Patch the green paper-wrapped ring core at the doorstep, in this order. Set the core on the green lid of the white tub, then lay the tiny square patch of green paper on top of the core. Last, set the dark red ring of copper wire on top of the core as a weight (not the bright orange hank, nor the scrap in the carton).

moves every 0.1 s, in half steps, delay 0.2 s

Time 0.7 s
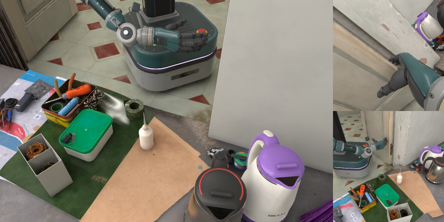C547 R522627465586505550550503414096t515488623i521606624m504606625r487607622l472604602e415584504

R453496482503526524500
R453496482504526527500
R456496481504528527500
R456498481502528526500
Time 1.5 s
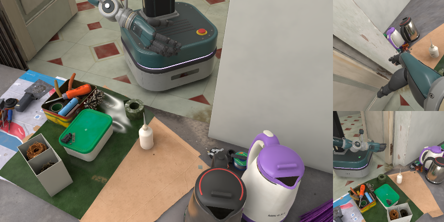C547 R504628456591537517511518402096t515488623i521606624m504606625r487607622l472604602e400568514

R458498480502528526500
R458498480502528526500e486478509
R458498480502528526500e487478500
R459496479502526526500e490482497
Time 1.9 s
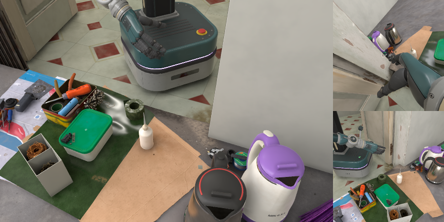C547 R496628452586551503491520402096t515488623i521606624m504606625r487607622l472604602e396562517

R459496479504526527500e494488499
R458498480504528527500e497494496
R458498480502528526500
R461500480502528526500
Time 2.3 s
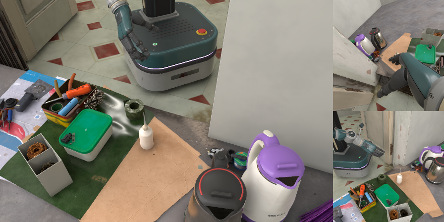C547 R485628446572568487466518408096t515488623i521606624m504606625r487607622l472604602e395559516

R462500478504526527500
R461500480504526527500
R459498479502528526500e511518488
R459498479502528526500e514524487
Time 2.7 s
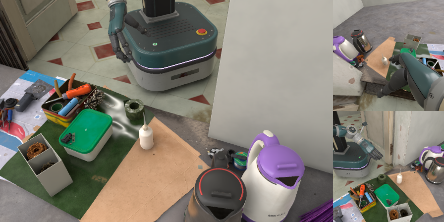C547 R477628442557579478449513415096t515488623i521606624m504606625r487607622l472604602e396562515

R463498480503524524500
R470500484505522521500
R478500486502516517500
R485500490501512512500
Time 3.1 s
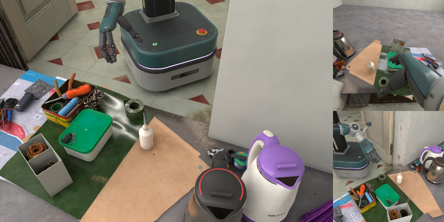C547 R468628438538588471433504426096t515488623i521606624m504606625r487607622l472604602e399567513

R491500495
hold
hold
hold
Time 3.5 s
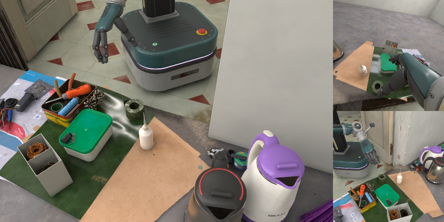C547 R465628436530590469428500431096t515488623i521606624m504606625r487607622l472604602e401569513

R500502500
R500512500e499512497
R502526501e499526497
R502538501e501540498
R502546501e502546501
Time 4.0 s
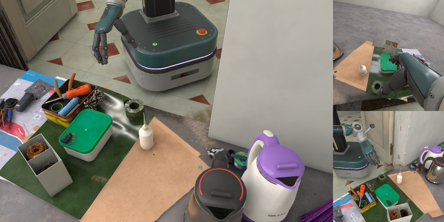C547 R465632436530590469428500431096t515488623i521606624m504606625r487607622l472604602e401572512

R500556500e504552502
R500556500e504552502
R502552501e502550501
R502548501e501548498
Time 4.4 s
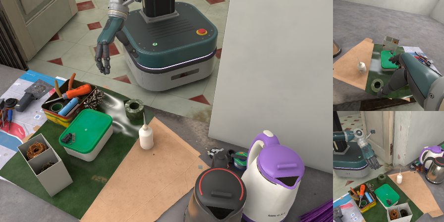C547 R465642436530590469428500431096t515488623i521606624m504606625r487607622l472604602e401582513

R502548501e501548498
R500546500e501546498
R500544500e500546500
R500546500e500546500
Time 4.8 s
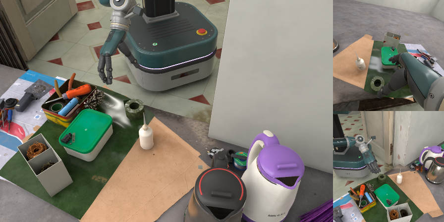C547 R465653436530590469428500431096t515488623i521606624m504606625r487607622l472604602e401592513

R502546501e501546498
R502546501e501546498
R500544500e500544500
R500542500e500544500
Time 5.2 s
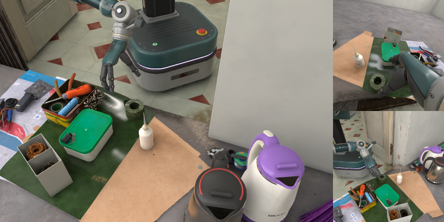C547 R465662436530590469428500431096t515488623i521606624m504606625r487607622l472604602e401602513

R499538502e499542497
R501532503e496540495
R500520500
hold
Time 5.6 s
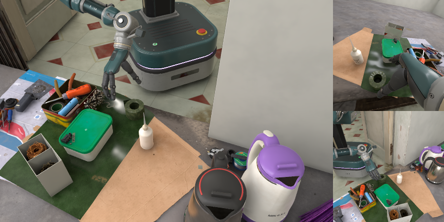C547 R465671436530590469428500431096t515488623i521606624m504606625r487607622l472604602e401611513

hold
hold
hold
R505510498t500501500i500499500m500499500r500499500l500499500
R512522495t500503501i500498501r500494500l500496502
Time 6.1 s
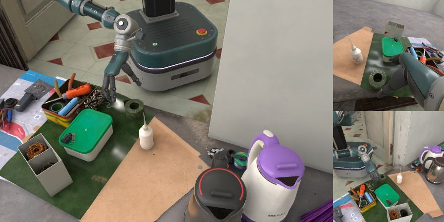C547 R465671436530590469428500431096t515488623i521606624m504606625r487607622l472604602e400611512

R522540489t500516504i500491503m500493501r500493500l500496503
R526552484t500506501i500494501m500495500r500497500l500499501
R524554485m500496500r500498500l500499500e535542494
R517548489t500499500i500501500m500501500l500498501e527530492
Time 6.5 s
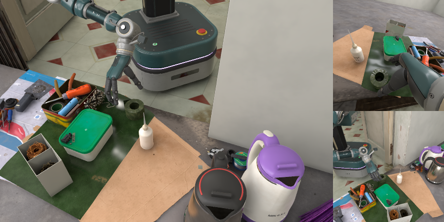C547 R468678434530590469428500431087t515498626i521598626m504601626r488600622l472601604e406618512

R512536490t500513502i500495501m500497500
R507522495t500499500i500500499m500501500r500499500l500501500
R503510499t500503500i500497500m500498500l501500500
R500502500t500492498i500503499
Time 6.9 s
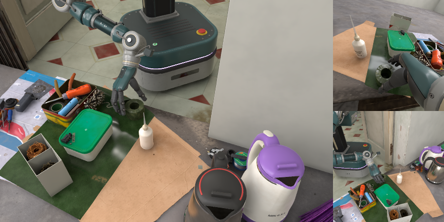C547 R471686432530590469428500431079t515503627i521595627m504599626r488599622l472599605e410623512

Rt500501500i500499500l500499501
Rt500510501i500494501m500496500
Rt500499500i500501500m500500499r500497500l500498501
R500500500t500494498i500501499m500499499r500498500l500501500
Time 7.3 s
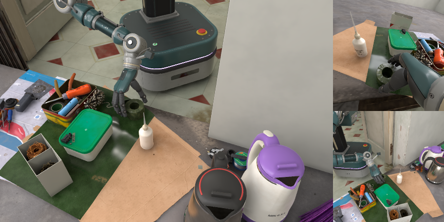C547 R471686432530590469428500431079t515502626i521594626m504598626r488599622l472599605e410623512

Rt500495498i500500499m500495500r500495500l500498501
Rr500495500l500496502
Rt500503500i500496500m500494501r500495500l500496502
Rt500504500i500496500m500495500r500495500l500496502
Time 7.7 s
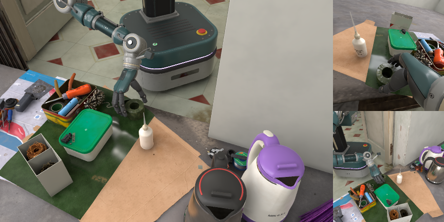C547 R471686432530590469428500431079t515499625i521594626m504593625r488594622l472596607e410623512

Rt500504500i500496500m500495500r500495500l500496502
Rt500504500i500496500m500495500r500495500l500496501
Rt500504500i500496500m500500499r500495500l500495501
Rt500504500i500501500m500501500r500495500l500496500
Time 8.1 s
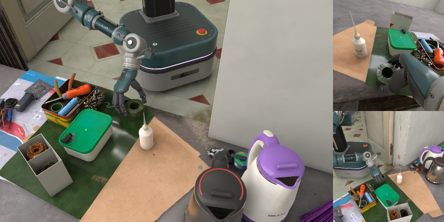C547 R471686432530590469428500431070t515504625i521589626m504588626r488587622l472589609e410623512

Rt500504500i500501500r500495500l500499499
Rt500510500i500494500m500496500r500499500l499501499
Rt501521499i500486500m500492499l499503498
Rt502531496i499481499m500489499l499503498
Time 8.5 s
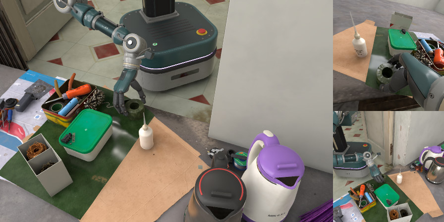C547 R471686432530590469428500431067t515507625i521589625m504589625r488582622l473582611e410623512

R500498500l499503498
R500492500t502531495i499480499m500489499r500498500l499502498
R500482500
R498464499
R497442494t503531495i500480498m501488498r500496500l500501499
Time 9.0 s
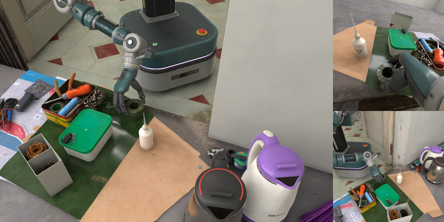C547 R471686432529591470428501431064t514508625i521588626m503588626r488582622l473583610e410623512

R486424488e470466480
R475408483e463452472
R461410471499500502500e458444469
R450422462e457436470
